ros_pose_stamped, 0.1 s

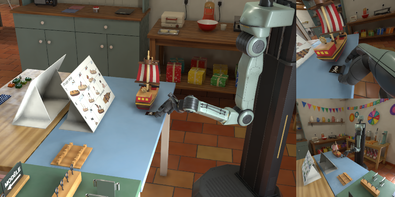R 469 -208 25, 61 -43 -67, -56 -83 2, 35, tips 19 19 149, 19 94 150, 8 53 90, -13 48 79. Base. Camera 1114 1352 963, -31 -84 -45, -94 34 1
pose: {position: {x: 0.4690, y: -0.2080, z: 0.0246}, orientation: {x: 0.873, y: -0.266, z: 0.388, w: 0.129}}
gripper: {position: 0.0353}
thumb: {thumb_x: 0.0194, thumb_y: 0.0187, thumb_z: 0.1487}
index: {index_x: 0.0192, index_y: 0.0936, index_z: 0.1497}
middle: {middle_x: 0.0080, middle_y: 0.0526, middle_z: 0.0899}
ring: {ring_x: -0.0133, ring_y: 0.0481, ring_z: 0.0793}
base: {forward: 0.0000, left: 0.0000, turn_left: 0.000}

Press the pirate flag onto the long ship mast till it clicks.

pose: {position: {x: 0.4734, y: -0.2110, z: 0.0190}, orientation: {x: 0.873, y: -0.265, z: 0.389, w: 0.128}}
gripper: {position: 0.0354}
thumb: {thumb_x: 0.0195, thumb_y: 0.0189, thumb_z: 0.1487}
index: {index_x: 0.0191, index_y: 0.0932, index_z: 0.1499}
middle: {middle_x: 0.0071, middle_y: 0.0526, middle_z: 0.0895}
ring: {ring_x: -0.0133, ring_y: 0.0481, ring_z: 0.0794}
base: {forward: 0.0003, left: 0.0000, turn_left: 0.000}
